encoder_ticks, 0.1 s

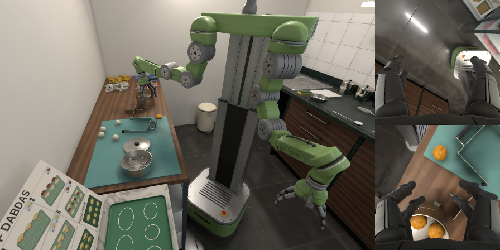R joints 91 22 59 15 113 160 27, 80 -647 132, 5 37 -93, 99 -14 0, 86, tips 19 -51 147, 18 51 147, -18 40 147, -18 -36 147. L joints 44 -20 57 76 60 -148 106, 343 452 84, 0 0 -100, 0 -100 0, 126, tips 18 74 147, 18 -74 147, -18 -74 147, -18 74 147. Torso joints 717. Base. Camera 927 346 708, -68 -50 -54, -61 79 3
3089,2293,2718,2218,3330,3864,2357,86,19,-51,147,18,51,147,-18,40,147,-18,-36,147,2551,1819,2693,2912,2728,369,3249,126,18,74,147,18,-74,147,-18,-74,147,-18,74,147,717,0,0,2048

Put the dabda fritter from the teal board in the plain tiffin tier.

3054,2213,2824,2174,3307,3815,2225,86,19,-51,147,18,51,147,-18,39,147,-18,-36,147,2551,1819,2694,2911,2728,369,3249,126,18,74,147,18,-74,147,-18,-74,147,-18,74,147,717,0,0,2048
